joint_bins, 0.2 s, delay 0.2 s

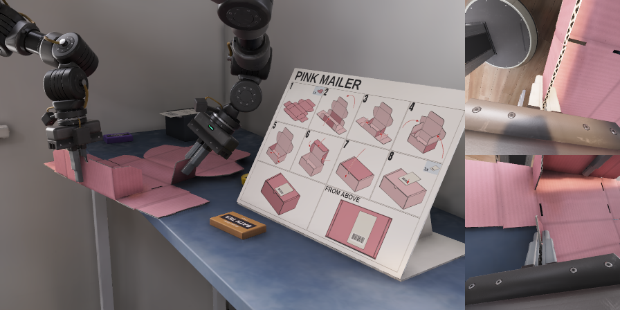R joints 60 24 -101 55 -63 31 126, 434 -188 41, -44 49 -75, 23 87 44, 2. L joints 48 9 -97 94 -70 -42 61, 316 18 21, 0 -11 -99, 96 -29 4, 3. Torso joints 931. Base. Camera -573 -956 406, 81 52 -26, 54 -84 -1

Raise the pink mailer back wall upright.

127 141 133 173 135 79 149 0 130 128 129 132 123 128 134 0 128 128 128 128
